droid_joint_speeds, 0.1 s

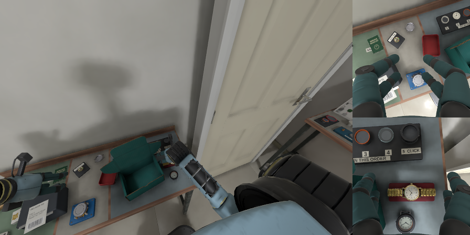R joints -11 4 -14 120 -12 -83 118, 435 -197 904, 46 -12 -88, -24 -97 0, 112, tips 19 -69 130, 19 69 129, -19 69 130, -19 -69 130. L joints 11 29 -1 123 42 -99 83, 482 241 1052, 43 -25 -87, -50 -87 0, 39, tips 19 28 131, 19 -28 131, -19 -28 131, -19 28 131. Torso joints 816. Base. Camera 123 -41 1520, 62 -36 -70, -51 -86 0

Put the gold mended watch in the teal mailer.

[-0.03, -0.01, 0.01, -0.14, -0.02, 0.16, 0.02, 0.00, 0.000, 0.000, 0.000, 0.000, 0.000, 0.000, 0.000, 0.000, 0.000, 0.000, 0.000, 0.000, 0.00, 0.00, 0.00, 0.00, 0.00, 0.00, 0.00, 0.64, 0.000, 0.000, 0.000, 0.000, 0.000, 0.000, 0.000, 0.000, 0.000, 0.000, 0.000, 0.000, 0.000, 0.000, 0.000, 0.00]
